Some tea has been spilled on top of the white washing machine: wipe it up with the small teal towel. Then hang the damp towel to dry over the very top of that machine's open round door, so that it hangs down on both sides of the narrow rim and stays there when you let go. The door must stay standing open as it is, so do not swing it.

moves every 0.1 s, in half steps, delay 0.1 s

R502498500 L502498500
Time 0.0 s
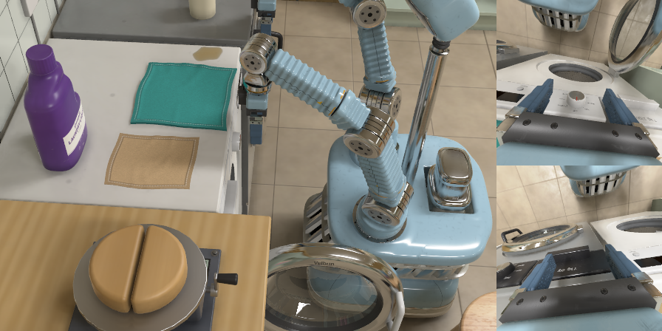C547 R514799663500600500494500400094e585777665 L508799562500600500494500400094e574780540

R502492500 L502492500
R502480500e498484498 L502480500e498484500
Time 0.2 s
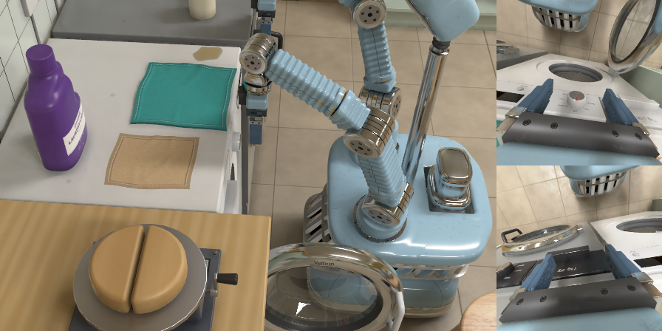C547 R514799663500600500494500400094e585777665 L508799562500600500494500400094e574780540

R502464500e500466500 L502464500e500466500
R502450500e498452500 L502450500e498452500
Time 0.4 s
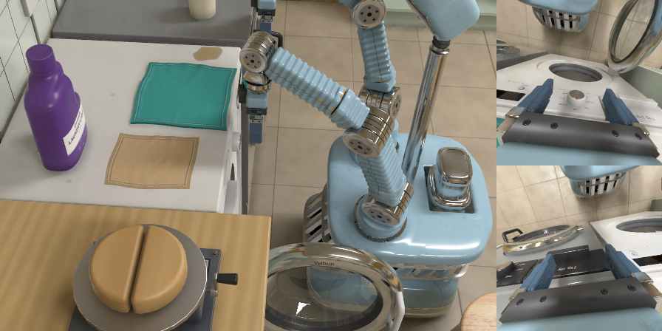C547 R514797663500600500494500400094e585777664 L508797562500600500494500400094e574779540

R502440500e493454495 L502440502e493454505
R502444502e493456495 L500444502e493456505
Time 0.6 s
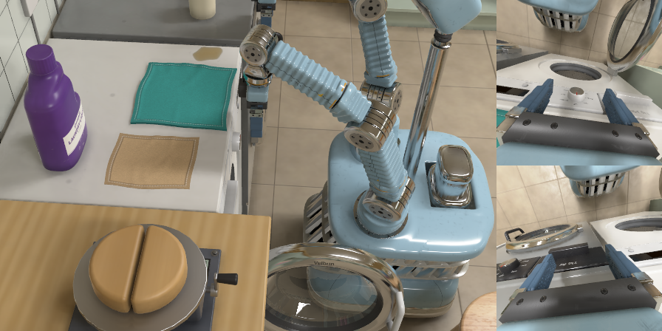C547 R514792663500600500494500400094e585772664 L508792562500600500494500400094e574775540

R500448502e495456497 L500448500e496456503
R502452500e498454500 L502452500e498454500
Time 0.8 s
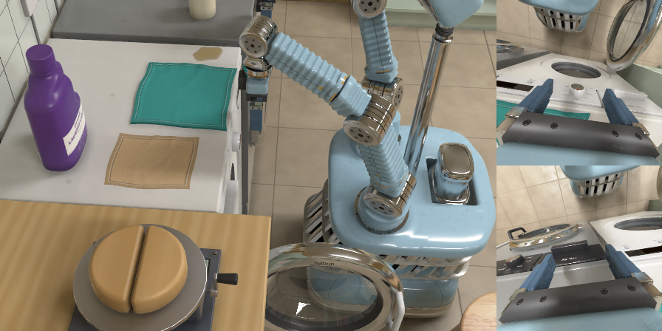C547 R514785663500600500494500400094e584765664 L508786562500600500494500400094e573768540

R502452500e500454500 L502452500e500454500
R502454500e500454500 L502452500e500454500
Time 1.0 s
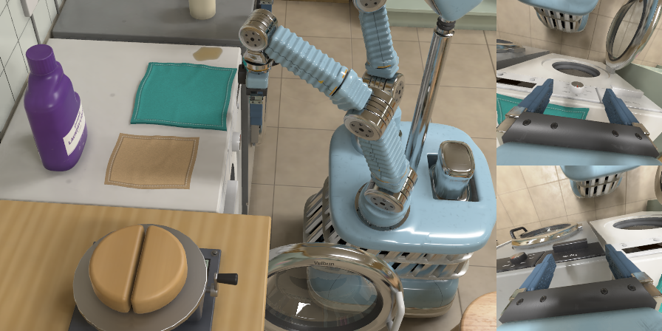C547 R514782663500600500494500400094e584763664 L508782562500600500494500400094e573766540

R502456502e500454500 L502454500e500454500
R502460500e505452503 L502460500e503454495
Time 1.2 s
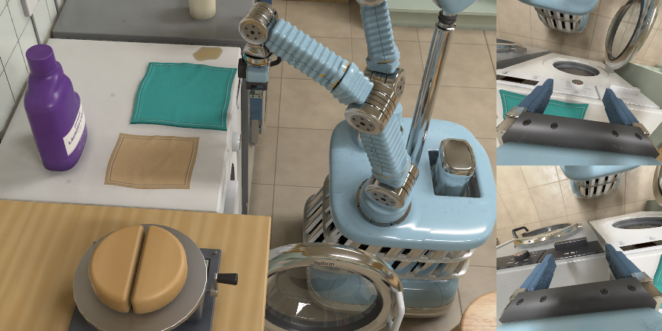C547 R514778663500600500494500400094e584758664 L508778562500600500494500400094e573761540

R502476500e507464505 L502476500e505464495
hold
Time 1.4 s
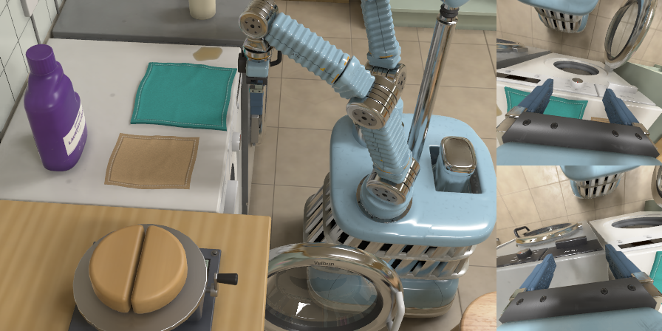C547 R514774663500600500494500400094e585752665 L508774562500600500494500400094e574755540

hold
hold
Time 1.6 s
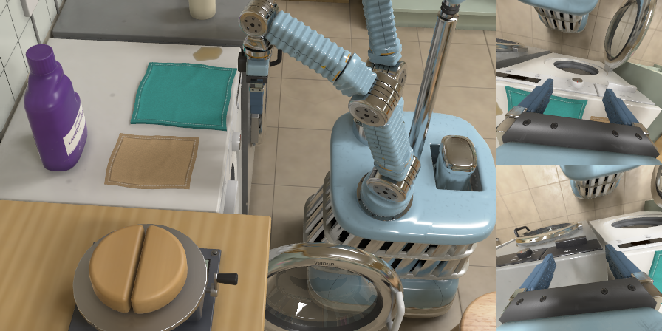C547 R514774663500600500494500400094e585751665 L508774562500600500494500400094e574754540

hold
hold
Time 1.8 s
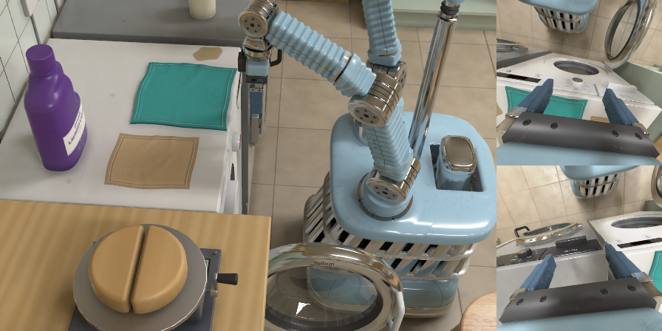C547 R514774663500600500494500400094e585751665 L508774562500600500494500400094e574754540

R508496515501500506500 L497500505501500508481
R517496530502500512500 L489502510502500516500
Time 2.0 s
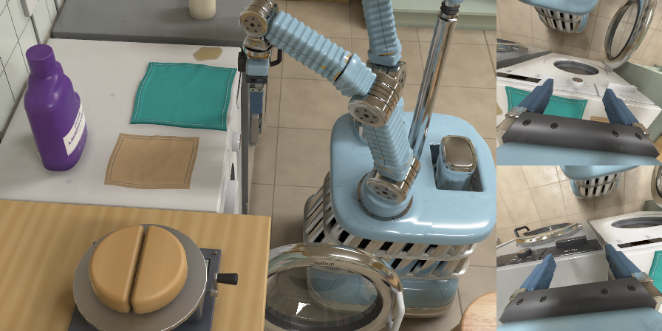C547 R514774663500600500494500400094e585751665 L508774562500600500494500400093e574754540

R530494552501500520500 L484504517502502526500
R534494564502500524500 L477506522503502532500
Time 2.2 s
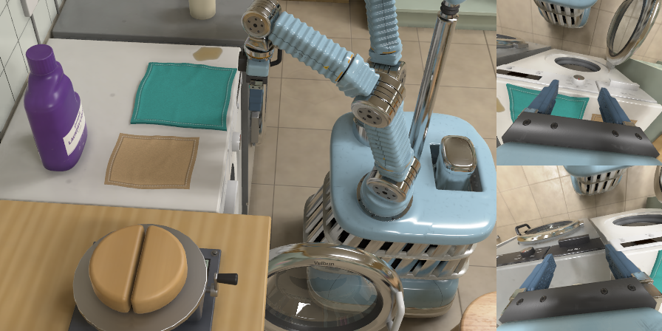C547 R517774668493600501494500400094e592751673 L506775563491600501493500400075e577754538

R534496565502500526500 L475506524504502536500
R529498558502500524500 L473506524504500538500
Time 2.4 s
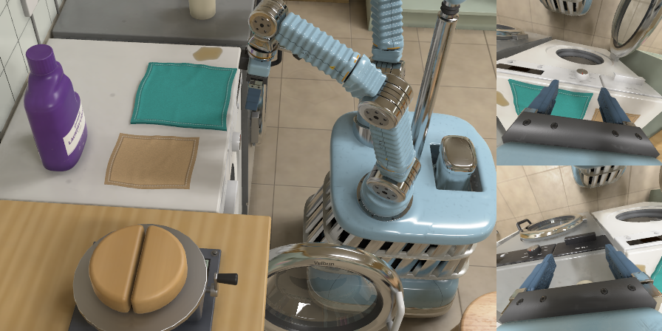C547 R519774674486599501494500400094e596752679 L504776565483598501493500400075e579753537

R525498547501500520500 L473506524504500538500
R519496533502500514500 L473506522504500538500
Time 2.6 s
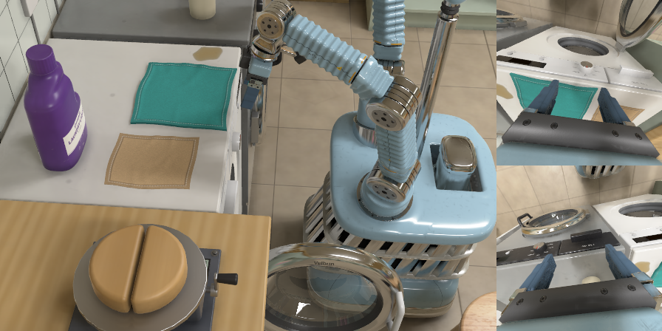C547 R522774680477597501494500400094e602758696 L500777568467594502493500400075e585753534

R511496517 L473506520504502538500
R505496505500500502500 L475504520504502540500
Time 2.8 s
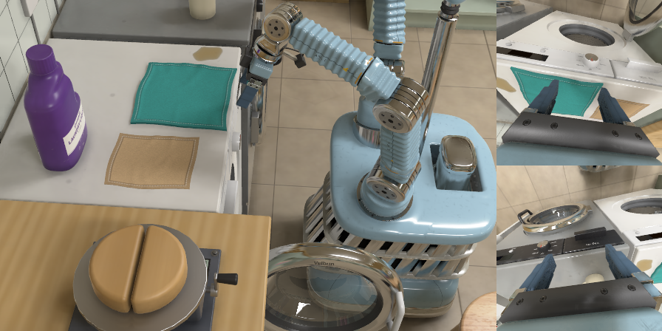C547 R523774682474597502494500400094e603759698 L498778570459591503493500400075e587753533

R502496500 L475502522504502538500
L477502522504502538500
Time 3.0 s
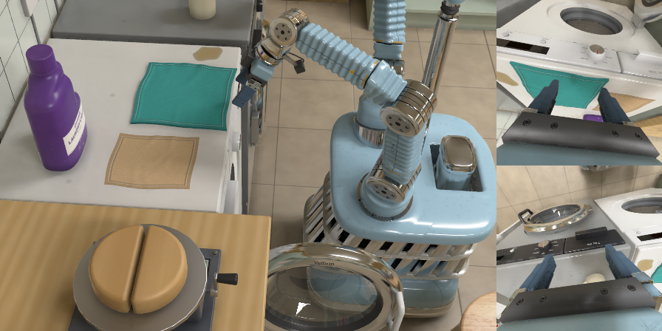C547 R523774683474597502494500400094e604760700 L495779572445583504492500400075e593753530

L475504522504502538500
L475506524504502538500
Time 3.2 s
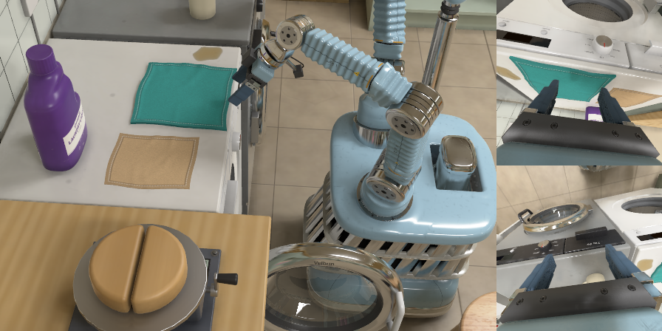C547 R523774683474597502494500400094e604760700 L492779575435575505491500400075e596754529

L471514533505500530500
L466522540503500520500
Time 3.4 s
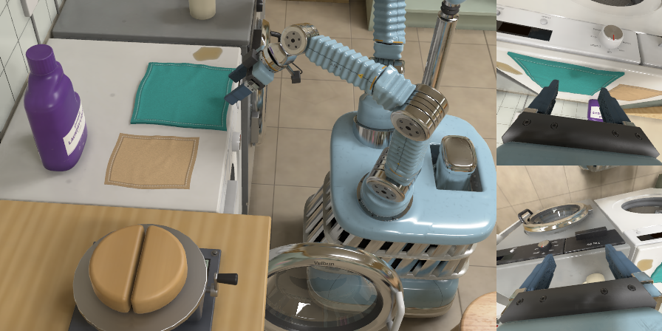C547 R523774683474597502494500400094e604760699 L489781577427568506491500400075e597754528

L466526540502500510500
L474522530
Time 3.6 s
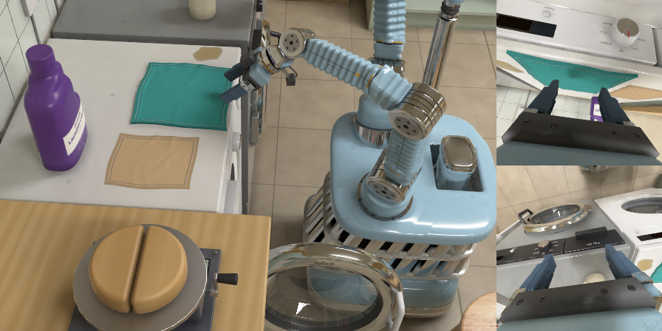C547 R523774683474597502494500400094e604760699 L486783581424565507491500400075e595753529

L488512516
hold
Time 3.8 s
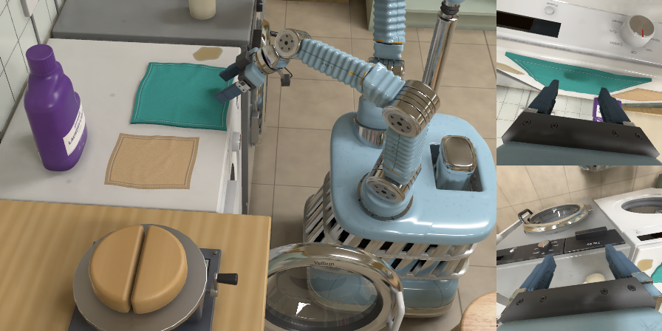C547 R523774683474597502494500400094e603760699 L484785583424565507491500400075e592753531

hold
hold
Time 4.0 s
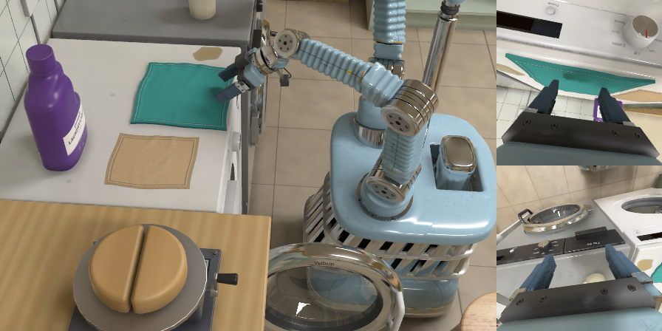C547 R523774683474597502494500400094e603760699 L484786584424564507491500400075e592753531

hold
hold
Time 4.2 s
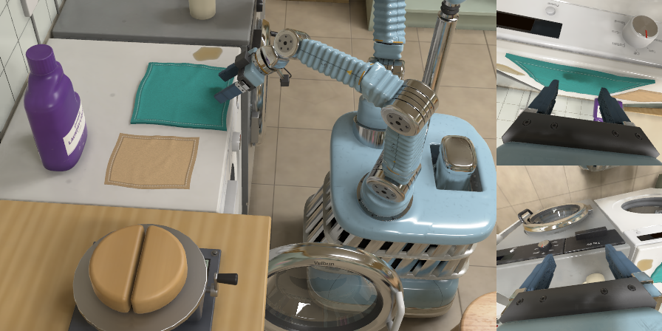C547 R523774683474597502494500400094e604760699 L484785584424564507491500400075e592753531

R504494499 L502494498
hold
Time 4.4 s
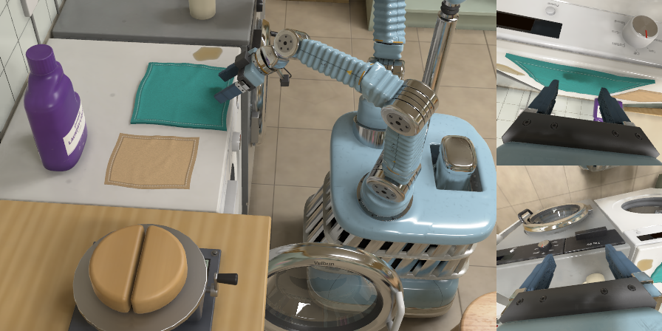C547 R523774683474597502494500400094e604760699 L484785584424564507491500400075e592753531

hold
hold
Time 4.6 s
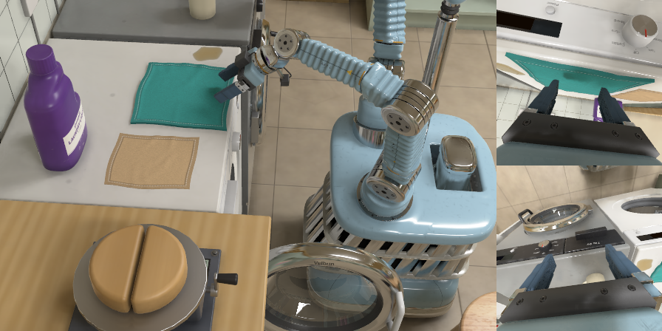C547 R524773683474597502494500400094e604760699 L484785584424564507491500400075e592753531

hold
L500504500
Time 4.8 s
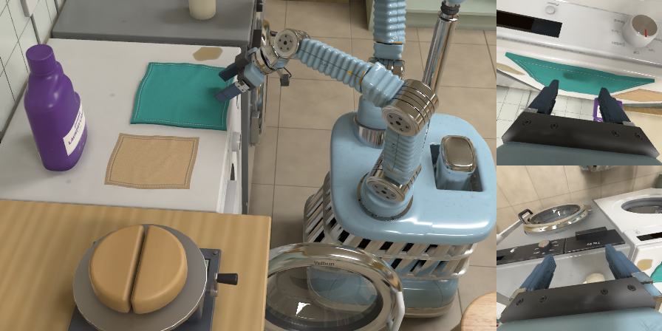C547 R524773683474597502494500400094e604760699 L484785584424564507491500400075e592753531

L496514501
L496520499
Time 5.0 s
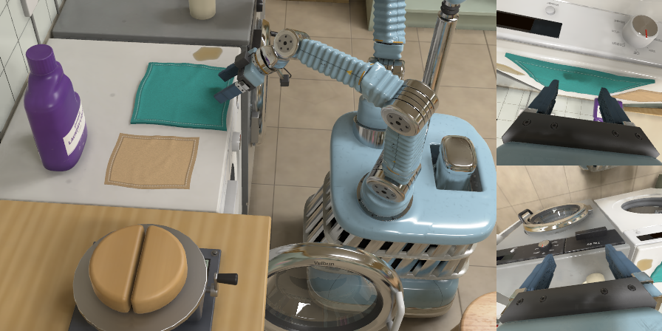C547 R524773683474597502494500400094e604760699 L483786584424564507491500400075e592753531

L500520498
L502512500
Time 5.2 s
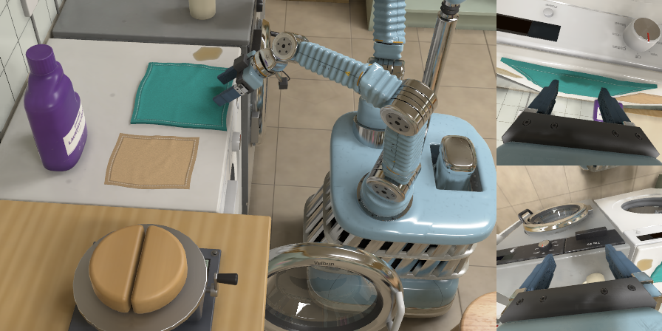C547 R524773683474597502494500400094e604760699 L483788584424564507491500400075e591753531

L502506500
L502504500
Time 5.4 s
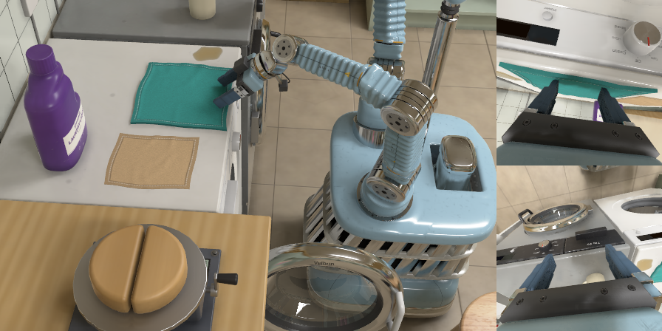C547 R524773683474597502494500400094e604760699 L483790584424564507491500400075e591753531

L502504498
L502504498
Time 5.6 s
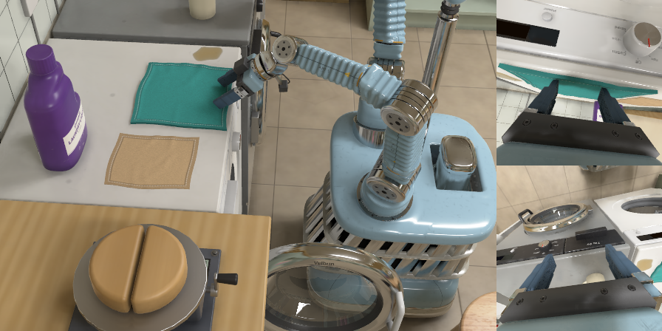C547 R524773683474597502494500400094e604760699 L483790584424564507491500400075e591753531

L502504500500500500490
L502502500500500500490
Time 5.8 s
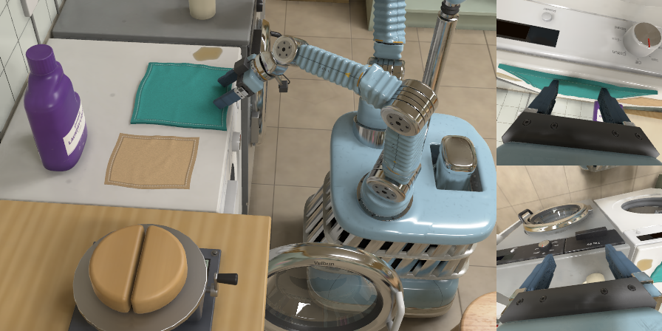C547 R524773683474597502494500400094e604760699 L483790584423564507491500400074e591753531

L500502502500500500490
L500502502500500500490
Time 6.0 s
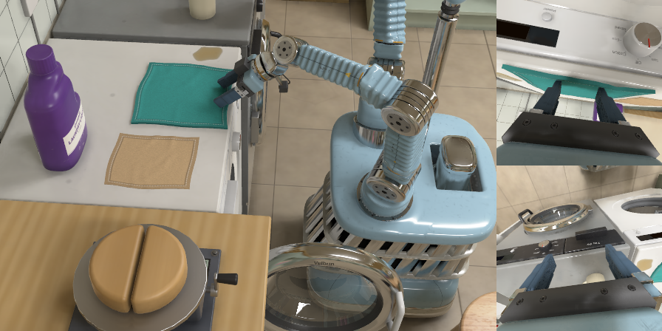C547 R524773683474597502494500400094e604760699 L483790584423564507491500400057e591753531

L502504502500500498490
L503502504500500498490
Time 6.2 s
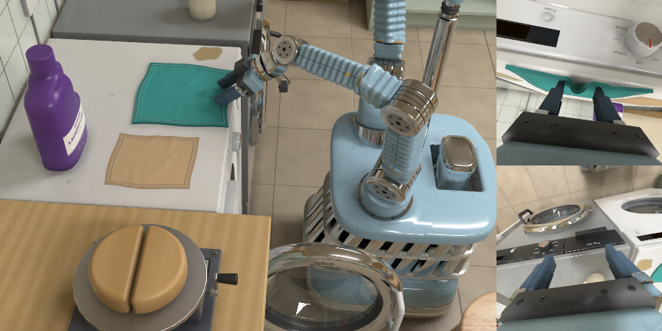C547 R524773683474597502494500400094e604760699 L483790584423564507491500400048e591753531

L501502504500500498490
L501504504500500500490
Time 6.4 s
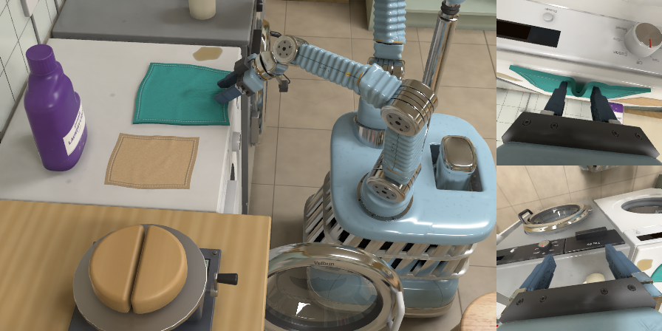C547 R524773683474597502494500400094e604760699 L483790585423564507491500400038e591753531

L500502502500500500490
L502502502500500498490
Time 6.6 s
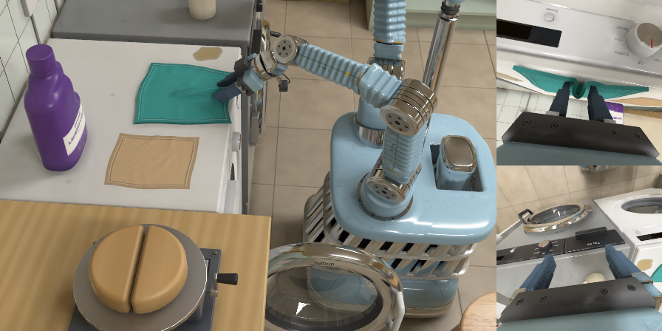C547 R524773683474597502494500400094e604760699 L483790585423563507491500400029e591753531

L502504502500500498490
L503504504500502498490
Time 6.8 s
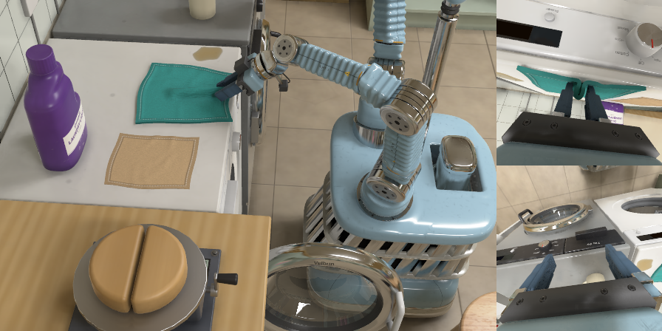C547 R524773683474597502494500400094e604760699 L483790585423564507491500400019e591753531

L500502502500502500491
L500502502500500498492
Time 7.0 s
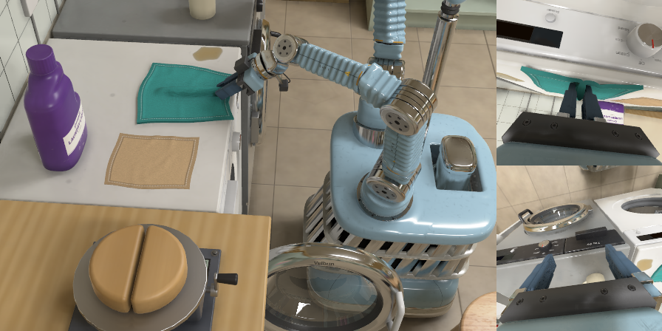C547 R524773683474597502494500400094e604760699 L483790585423564507490500400009e591753531

L500502500500500498495
hold
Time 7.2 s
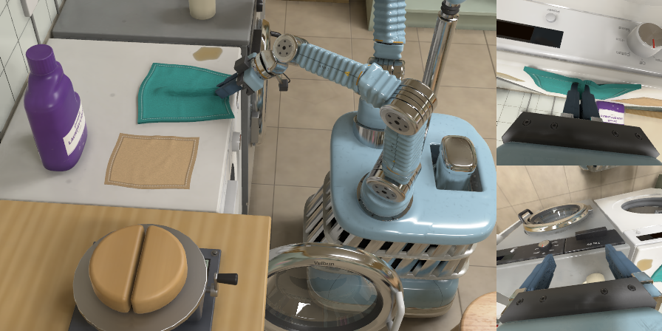C547 R524773683474597502494500400094e604760699 L483790585423564507491500400008e591753532

L502502500500500500500
hold
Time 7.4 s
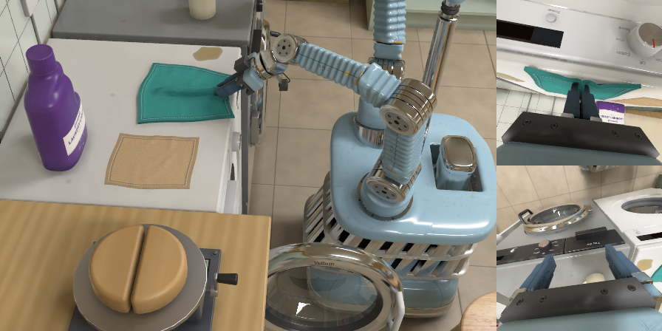C547 R524773683474597502494500400094e604760699 L483790585423564507490500400008e591753532

hold
hold
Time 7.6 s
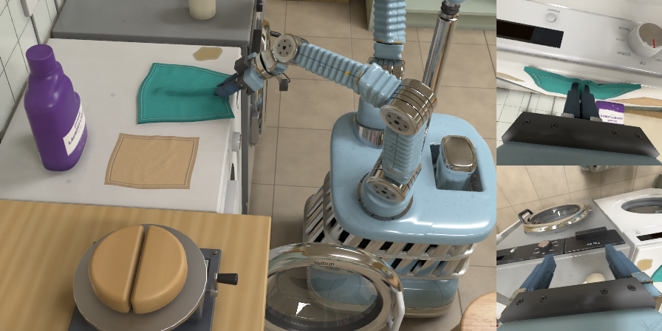C547 R524773683474597502494500400094e604760699 L483790585423564507491500400008e591753532

L501502506
L501502518
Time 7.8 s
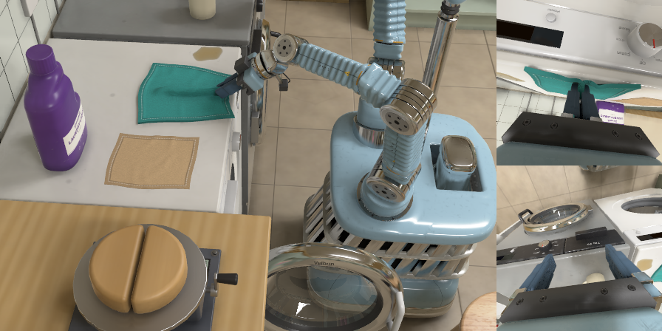C547 R524773683474597502494500400094e604760699 L483790586423564507491500400008e591753532

L500502536
L500502553
